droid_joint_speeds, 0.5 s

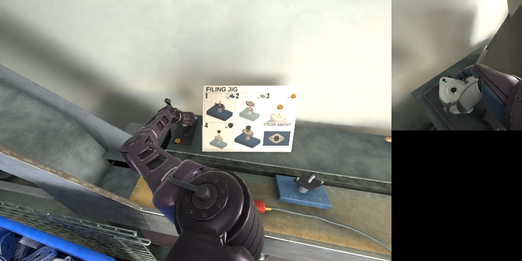R joints 64 23 97 59 -102 -38 100, 333 -712 48, 29 -54 -79, -88 -47 -1, 57, tips 12 6 105, 20 76 106, 5 76 105, -8 33 53, -18 33 48. Torso joints 595. Base. Head -72 42. Camera 77 -83 578, 23 -70 -67, -95 -31 0

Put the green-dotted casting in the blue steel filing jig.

[0.18, -0.52, -0.28, 0.58, -0.27, -0.44, 0.39, 0.48, 0.000, 0.000, 0.000, 0.000, -0.001, -0.002, -0.001, -0.003, 0.000, 0.000, 0.000, -0.005, -0.001, 0.000, -0.007, 0.001, 0.000, 0.000, 0.000, 0.00, 0.00]
